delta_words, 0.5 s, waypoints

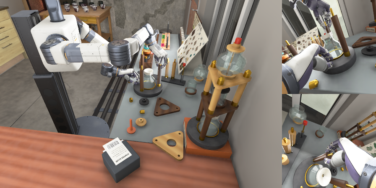R 120 523 973, 0 100 0, 82 0 -58, 18, tips 15 29 124, 24 62 125, 6 62 125, -10 43 56, -22 42 51. L -31 663 990, 61 77 -17, -79 58 -20, 3, tips 15 -39 124, 24 -56 126, 6 -56 125, -10 -40 66, -22 -39 60. Base. Camera 710, 0 61 79, 100 0 0

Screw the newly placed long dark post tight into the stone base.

R right 1 down 1 cw 5 open 10t500496500i500506500m500506500r500499500l500500500 L left 1 down 6 tipleft 1 open 18t497518503i500500499m500500500r500500499l500500500
